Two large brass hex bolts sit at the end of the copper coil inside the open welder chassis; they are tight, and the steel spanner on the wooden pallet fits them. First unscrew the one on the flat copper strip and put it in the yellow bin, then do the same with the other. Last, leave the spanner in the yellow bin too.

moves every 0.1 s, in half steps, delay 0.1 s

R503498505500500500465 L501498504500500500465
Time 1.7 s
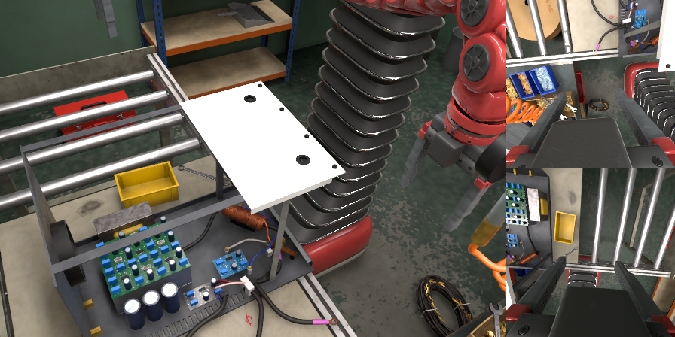C545 R424613467500600500452500588080e456545506 L569613349500600500452500588080e560551396

R504508501495502497500 L500512500500500494500e487502497
R504524493490504492500 L499534496500500484500e471518493
R507548486482508486500 L493560489499502473500
R509568479477512483500 L492582486495504466500
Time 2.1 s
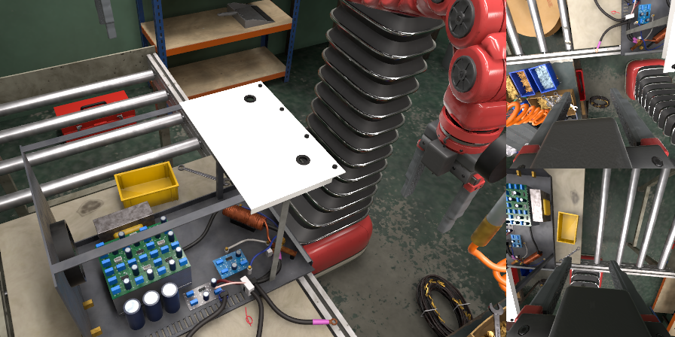C545 R424615466503600497453504588054e454547506 L569617348506600501452502588058e558551396

R514584476475518484500e474588534 L489602482490508463500
R518590475477522485500e482586534 L488614487486510464500
R527598478482526488500 L484618494485512473500
R533598483489528490500 L483622505485510483500
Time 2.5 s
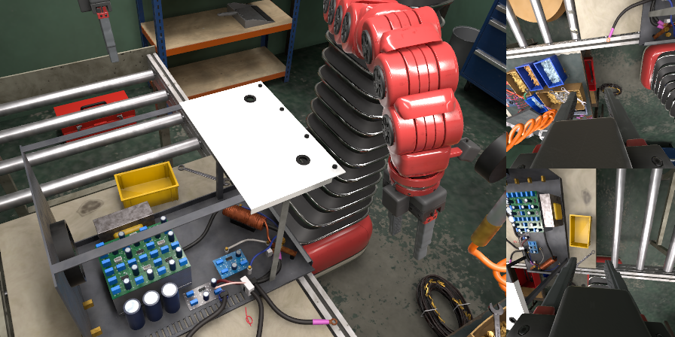C545 R426630461511598483464520591045e450561511 L566635345526596496457515589045e548568396

R538600486494530493500 L483622515489508497500
R541598489501530498500 L482624525492506508500e515608542
R545598490504532501500 L483622536495504522500e532584543
R547596492509530504500 L483618546499504529500
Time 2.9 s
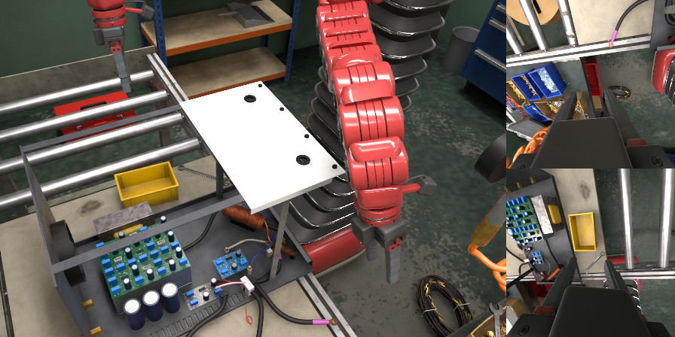C545 R432649458512597480482522596045e453574513 L563658347527596490461521590045e546589403

R541578497509526504500 L487596545502502531500
R531554500507518504500 L489562536500502523500
R521534501505512503500 L493536527500502516500
R515524502503508503500 L494524524499502513500
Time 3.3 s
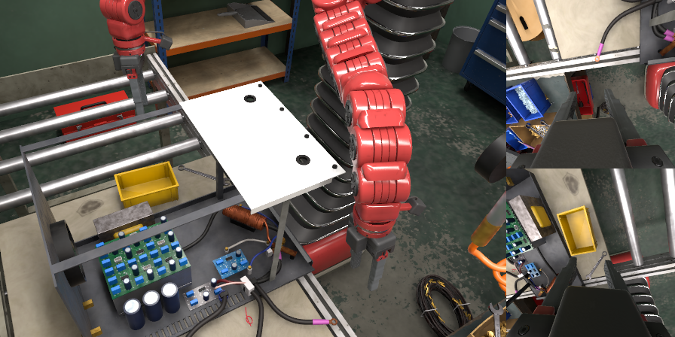C545 R439662457507598484495517598045e458578510 L561674353511599490460514591045e551598409

R513522503503508503500 L498516515497500511500e529528515
R515522502503508503500 L498518517499502511500e556552516
R517522502502508501500 L496524524501504510500e569562519
R519520501502508501500 L492530531503506512500e565552518
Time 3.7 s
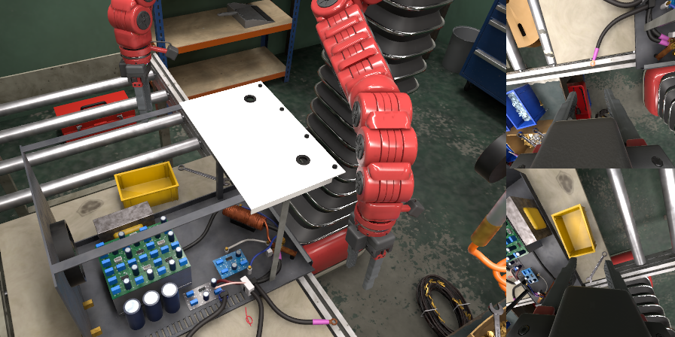C545 R441667457505599485500515599045e460579508 L560677356505599489460512591045e556602412

R521528501505510503500 L489534536502504516500e581552524
R528538503507512504500 L486538549501504520500e598554528
R534548503510514506500 L486546564502504522500e601554537
R543552505510516508500 L482550573502504524500
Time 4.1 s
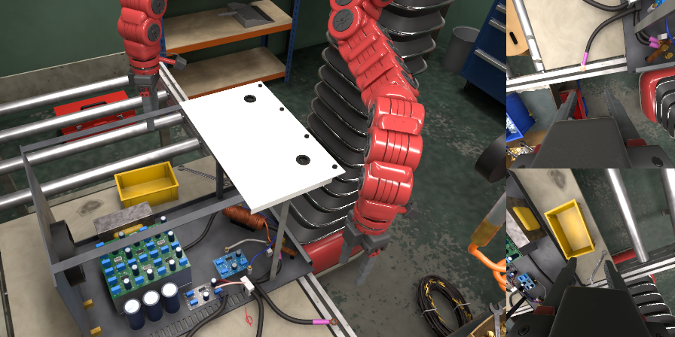C545 R445673457503599489506511599045e463580505 L558684362496599490462508592045e570611417

R547558504509518510500 L479550584500504525500
R554566508511520511500e528510472 L473550594499502527500e594578564
R560572507512522513500e560524439 L468548606497500528500e585586579
R567574509512522515500 L463542609493498529500
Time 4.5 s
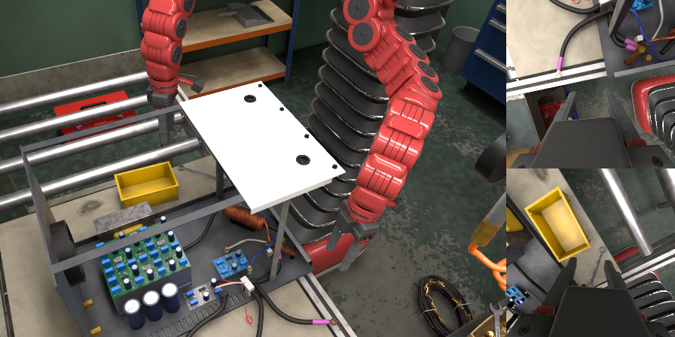C545 R454684458497600495517505598045e470583498 L554693377483598489463504593045e588620426

R569572504511520518500 L462542614493496529500
R568572515511518518500e574546449 L459536612493496529500
R562566517509516518500e569552463 L461528603495496526500
R552552515506514515500e556548477 L467522585495498522500e525538580
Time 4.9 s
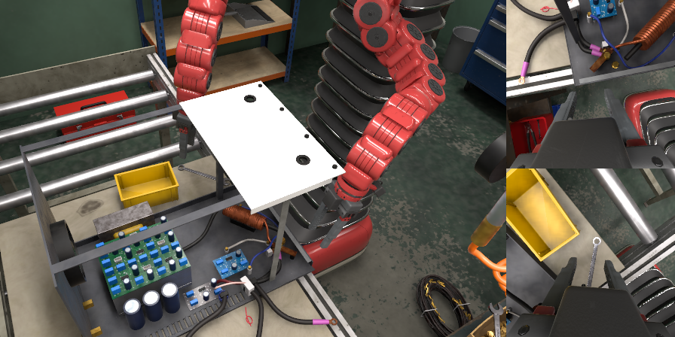C545 R465698459488599504529500596045e482589487 L547701396469594484461502592045e599632443

R531530508 L481512555500498515500
R514514505501504504500
R502502501
hold
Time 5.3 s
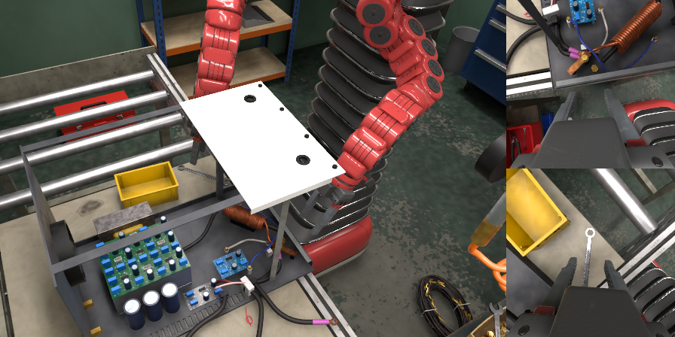C545 R471704461482598506534500594045e489595484 L543703405462591483459500591045e603636453

hold
hold
hold
hold
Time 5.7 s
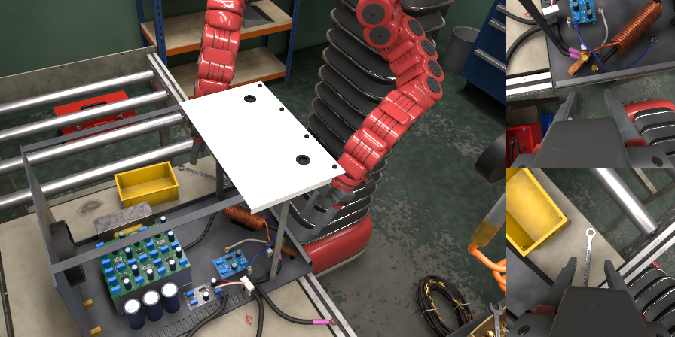C545 R471704460482598506534500594045e489595484 L543703405461591483459500591045e603636453

hold
R501496504 L501496504
hold
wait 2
R502502501500500500483
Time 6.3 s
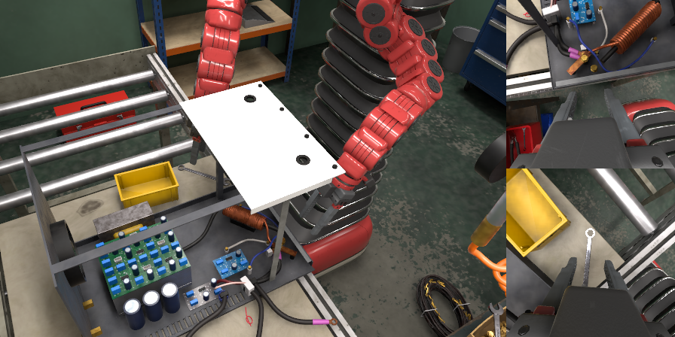C545 R471703461482598506534500594045e489595484 L543703405461591483459500591045e603636454

R504520499
R507542496
R509558494
R510562497
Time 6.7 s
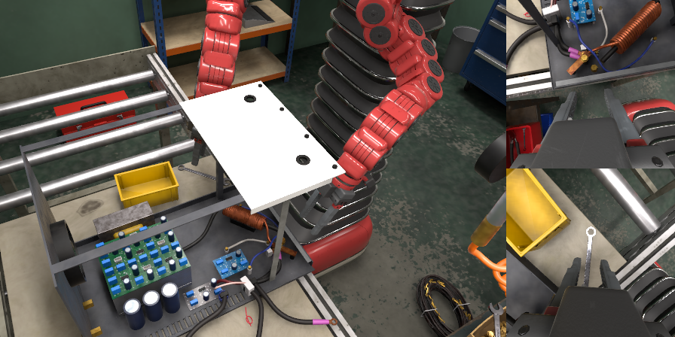C545 R471707460482598507534500594028e489599484 L543703405461591483459500591045e603636454

R506542498499502502500
hold
hold
hold
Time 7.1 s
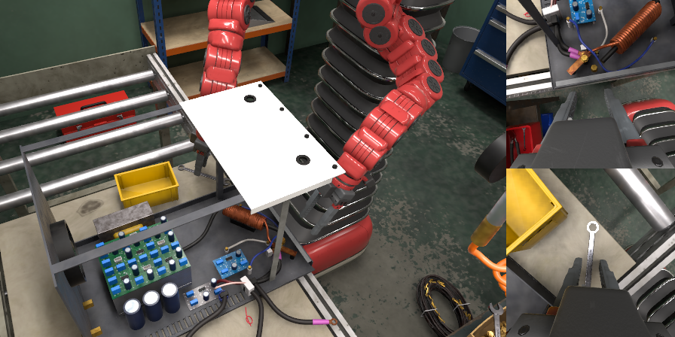C545 R472715459482598507535499594028e491609485 L543703405461591483459500591045e603636454

hold
R501504502
R501510502
R501514502
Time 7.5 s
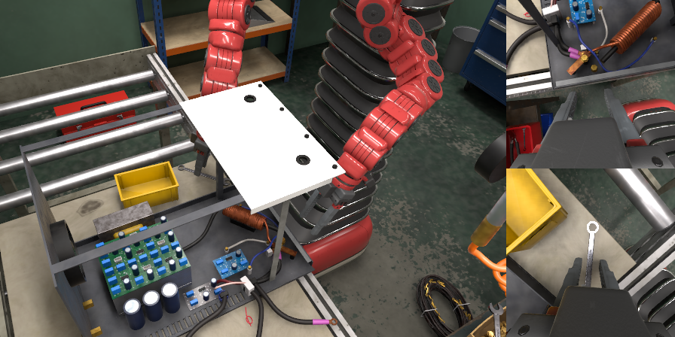C545 R472716459482598507535500594028e491609485 L543703405461591483459500591045e603636454

R501516504
R503516505
R501514504
R501508502
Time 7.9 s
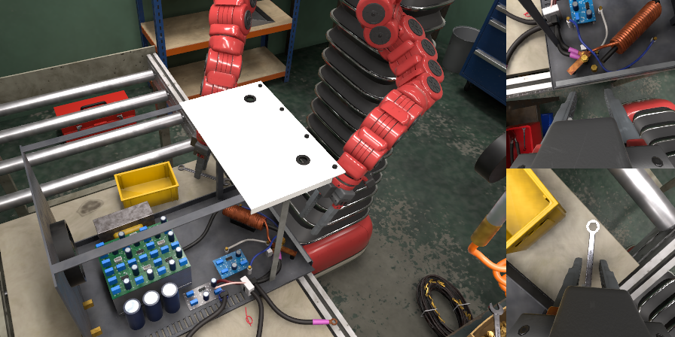C545 R472719459482598507535500594028e491613486 L543703405461591483459500591045e603636454

hold
hold
hold
R499502502
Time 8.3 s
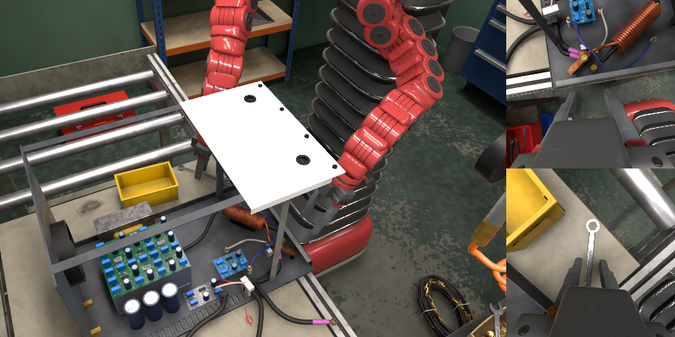C545 R472719459482598507535500594027e492614486 L543703405461591483459500591045e603636454

R499498502500500500472
hold
hold
hold
hold
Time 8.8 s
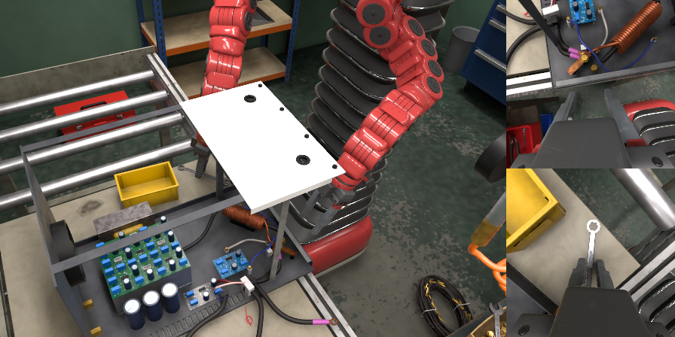C545 R472719459482598507535500594010e491614486 L543703405461591483459500591045e603636454

hold
hold
hold
R499478504
R498460507
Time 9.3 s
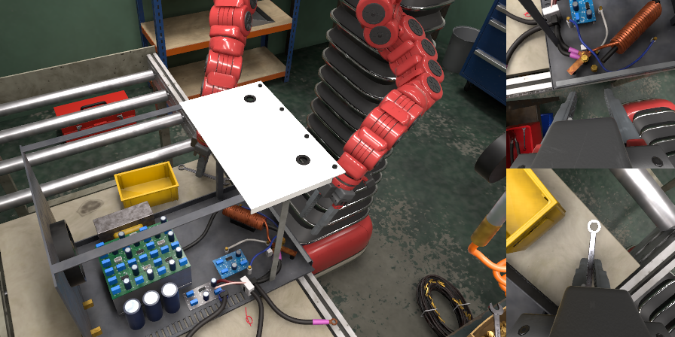C545 R472719459482598507535500594009e491614486 L543703405461591483459500591045e603636454

R492442508501500496500
R490438509505502488500
R483442507508504477500
R481452505508506467500
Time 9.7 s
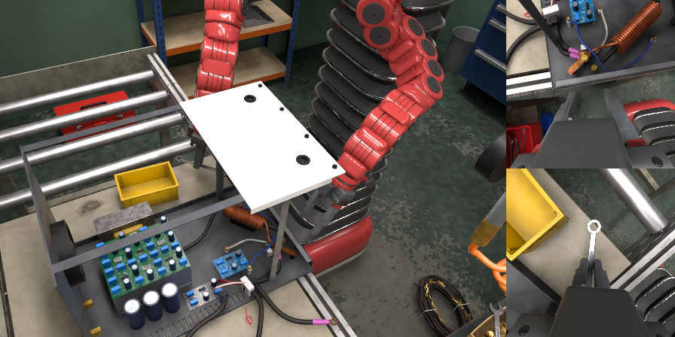C545 R471710460485599508535498594009e489604485 L543703405461591483459500591045e603636454

R477458506501504458500
R476460512495502456500
R474458511487498458500
R472456510479494460500
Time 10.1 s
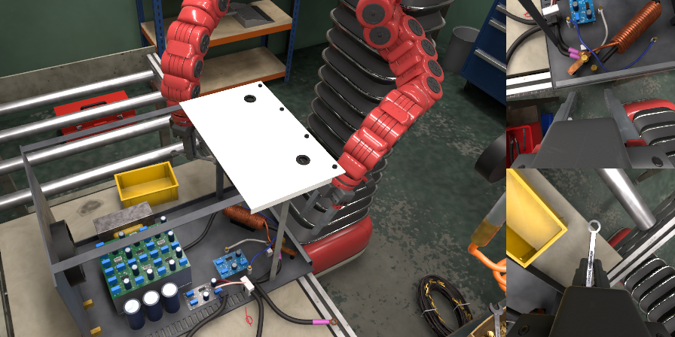C545 R466702461508599509535489593009e477604491 L543703405461591483459500591045e603636454

R469456502472492466500
R467458494465492470500
R471462493462492475500
R472466495459492478500
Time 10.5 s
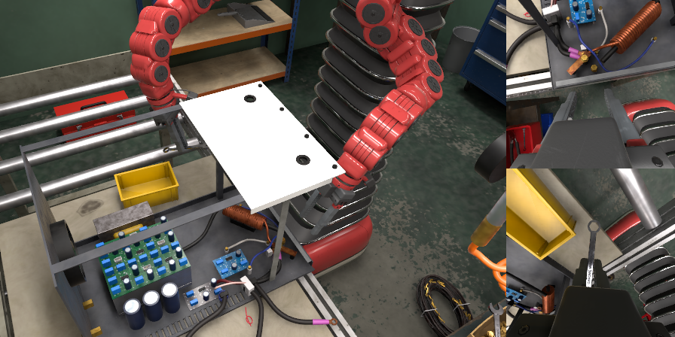C545 R461695460528596493530498595009e467608502 L543703405461591483459500591045e603636454

R474468496457490485500
R480474503457488487500
R487478507456486491500
R490482511457484495500
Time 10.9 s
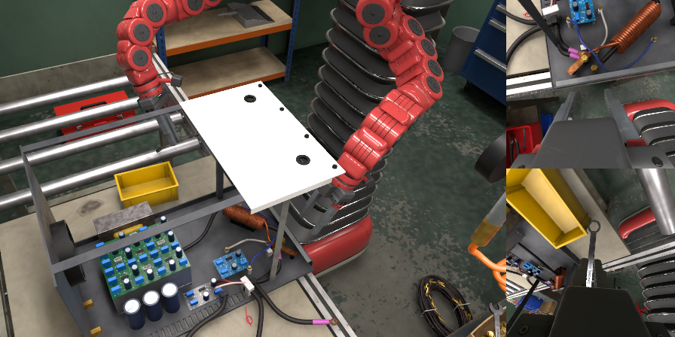C545 R456690459538588472525519595009e462614513 L543703405461591483459500591045e603636454

R499488519458482499500
R503488520459480503500
R510492522460478506500
R512492524461478510500
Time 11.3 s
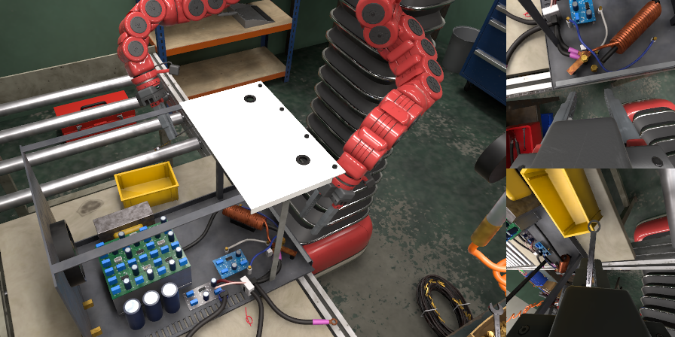C545 R455688462542579455514543589009e463623523 L543703405461591483459500591045e603636454

R519498526465478516500
R523500525466478521500
R527502524472478526500
R533506524476476527500
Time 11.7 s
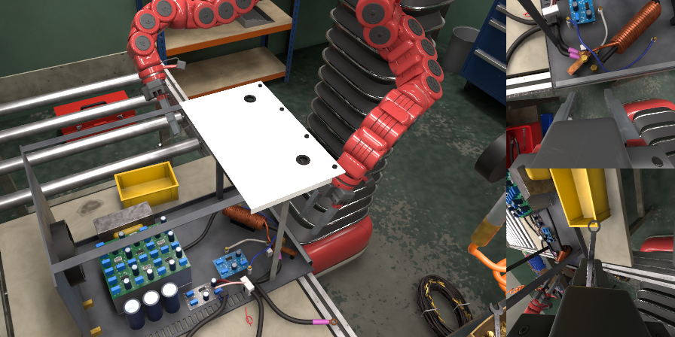C545 R458687466541573445497561579009e470632530 L543703405461591483459500591045e603636454

R533508522480476532500
R537512523484476533500
R537512523489476536500
R539512523493476537500
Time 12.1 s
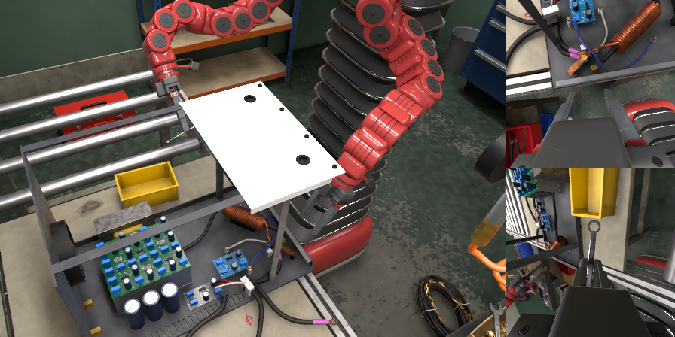C545 R463689470534573441474567569009e482640534 L543703405461591483459500591045e603636454

R541512522497474536500
R539510521500474537500
R539510521499472535500
R538508519501472535500
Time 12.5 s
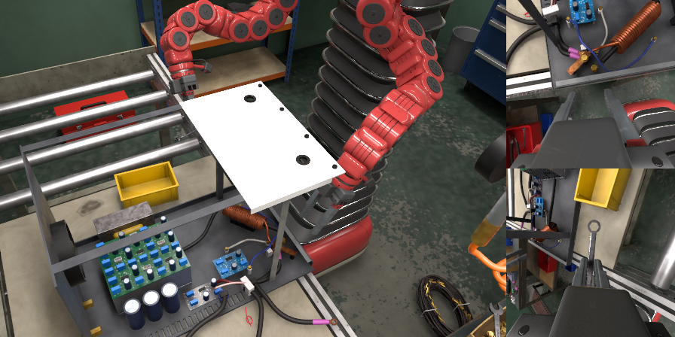C545 R470691474525579444449560562009e494644536 L543703405461591483459500591045e603636454

R536506519501470535500
R536504519502470532500
R534502518502468532500e527510530
R535502516504468530500e514508538
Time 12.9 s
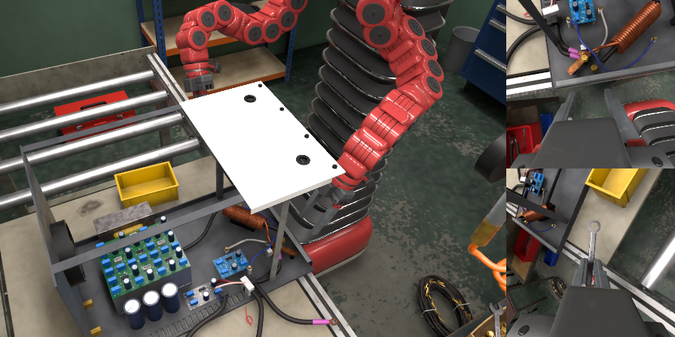C545 R476692477517584449427546551009e503647539 L543703405461591483459500591045e603636454

R535502516504466530500e503504543
R535504516503466528500e501502541
R533504514503464526500e496498538
R532502512503464526500e489494536
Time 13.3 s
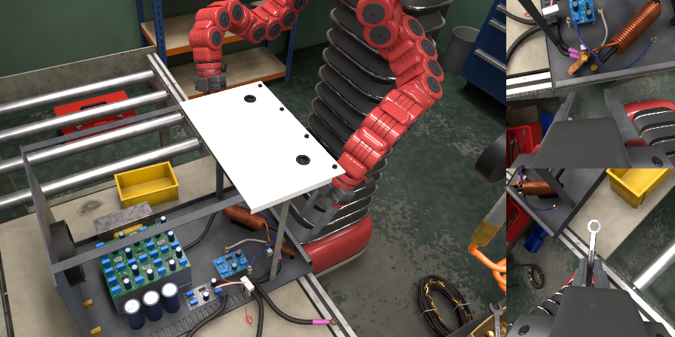C545 R482693480511588454411530535009e505648546 L543703405461591483459500591045e603636453

R534502512504462524500e484488533
R537504513506460521500e481486530
R535506514505460519500e478482525
R534506512505460519500e477480521
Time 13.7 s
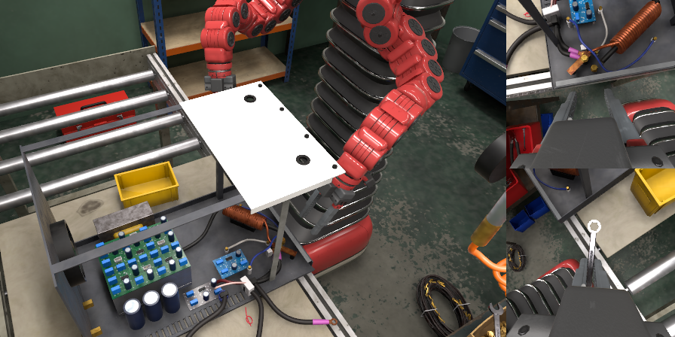C545 R488694482508591459402515514009e503646552 L543703405461591483459500591045e603636453

R534504510505460519500e483480513
R534504512505460517500e489484505
R532506512507460517500
R534506510506458515500
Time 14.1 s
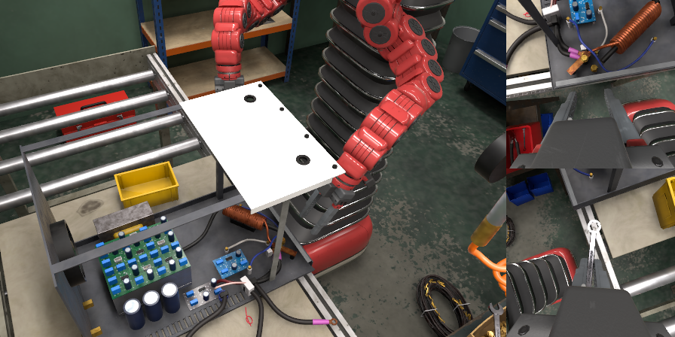C545 R494695484507593463401504490009e500643555 L543703405461591483459500591045e603636453

R534506510508458514500e484482494
R534506510507458513500e478476494
R532508512509458510500e479478489
R532508512508456508500e486484485
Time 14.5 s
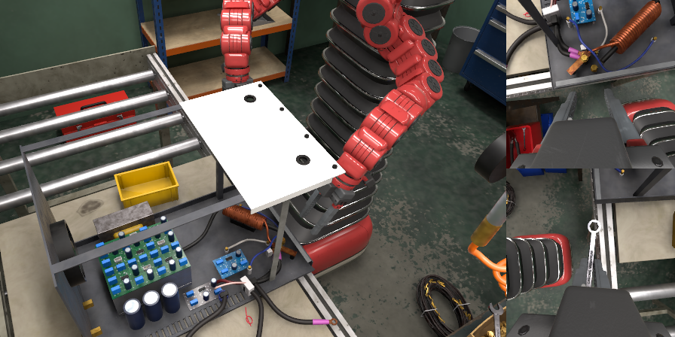C545 R499697485507595470407496464009e497640555 L543703405461591483459500591045e603636453

R532508512510456506500e489488482
R533506514510456506500e492490477
R535506514511458503500e487484474
R532506512511458501500e482478472
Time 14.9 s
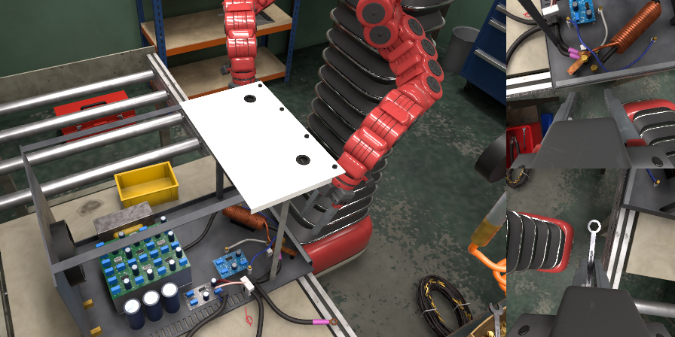C545 R505699487511597478420495440009e495637552 L543703405461591483459500591045e603636453

R530504511510462499500e484480471
R525500510508468500500
R517498508506480500500
hold
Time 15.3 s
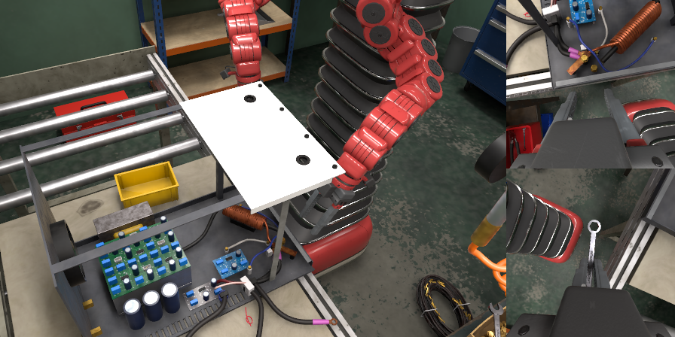C545 R510700488515598486435499424009e493634547 L543703405461591483459500591045e603636454

hold
hold
hold
R501500502 L501492504
Re502492501 L501482504e501486502
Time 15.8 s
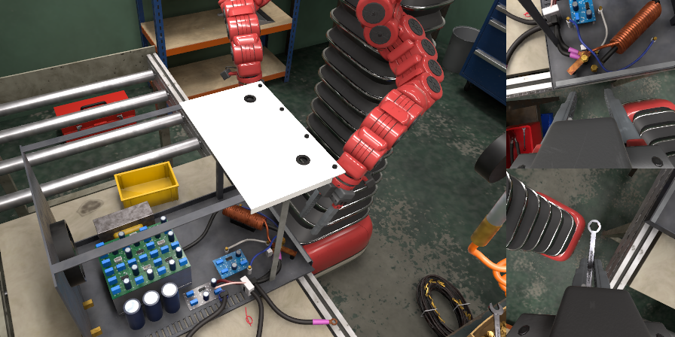C545 R511700489515598488437500422009e493634546 L543703405461591483459500591045e603636453

Re504484501 L502472501e501474502
Re507476502 L502464501e498466501
Re507476502 L501462502e498464501
Re505478503 L501464502e498464501
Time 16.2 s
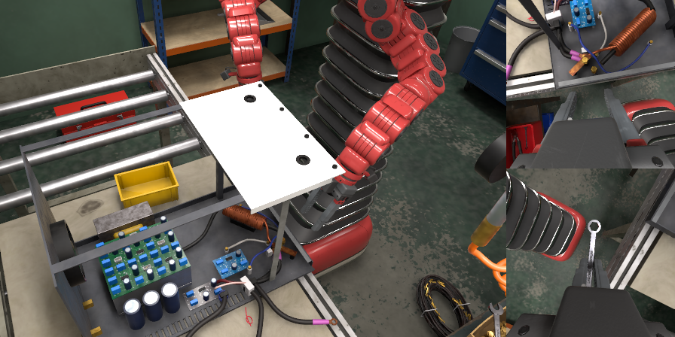C545 R511700489515598488437501422009e494632546 L543698405461591483459500591045e603633454

R501494502 L501470502e500472500
L501480502e500482500
hold
hold
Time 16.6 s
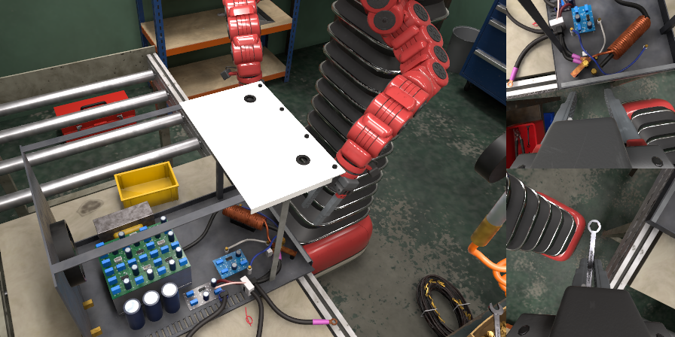C545 R511700489515598488437500422009e495629546 L543694405461591483459500591045e603627454

hold
L499502502509502502500
L495506505518504504500
L491510506527510507500
L486512510532514510500
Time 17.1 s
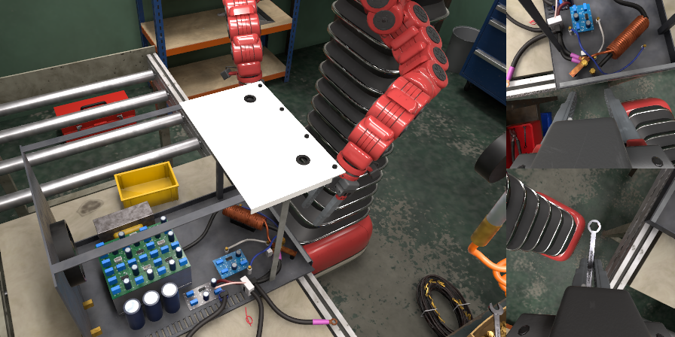C545 R511700489515598488437500422009e495629546 L543695405460591488460495592045e602628452

L485512512535520514500
L484514519533524516500
R502498501 L481512522526528520500
L483514529522530521500
